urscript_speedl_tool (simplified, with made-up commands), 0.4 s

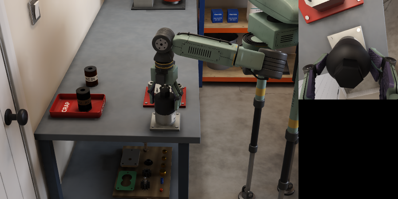R 27 824 1322, 0 100 0, 93 0 -38, 86. Base. Camera 916, -2 52 85, 100 4 0

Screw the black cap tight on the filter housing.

speedl(in_tool([0.001, -0.001, 0.000, 0.00, 0.00, -0.80]), a=5)
rq_move(120)
set_base([0.000, 0.000, 0.000])
